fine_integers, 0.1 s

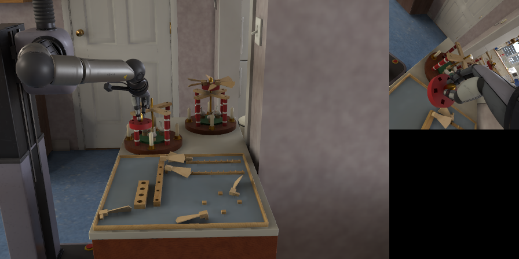R 365 -136 172, 0 0 -100, 13 99 0, 11, tips 13 26 104, 20 49 105, 5 50 105, -8 36 47. Base. Camera 503 -1403 598, 3 94 -35, 100 -4 -1
36481,-13566,17184,2110,31330,1,1095,1307,2580,10407,2015,4872,10520,498,4998,10496,-829,3558,4739,0,0,0

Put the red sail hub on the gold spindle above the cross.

37577,-7176,20149,3060,31242,149,0,1486,4223,9832,1834,4004,10205,472,4203,10153,-827,3561,4731,-1,-2,0
